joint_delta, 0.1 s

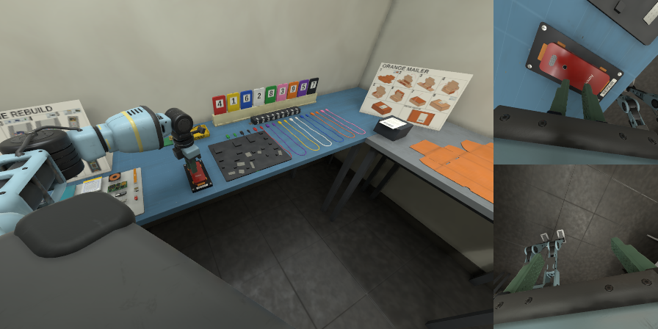R joints 22 117 14 124 120 -86 36, 335 -384 1142, 0 0 -100, 0 -100 0, 110. L joints 87 65 -76 82 81 -82 -1, 503 478 880, 0 0 -100, -32 -95 0, 22. Torso joints 457. Base. Head 29 43. Camera 155 40 1379, 64 35 -68, 48 -88 0

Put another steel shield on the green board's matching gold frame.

R502499500500500499500500 L527428477463491494471500 B500500500
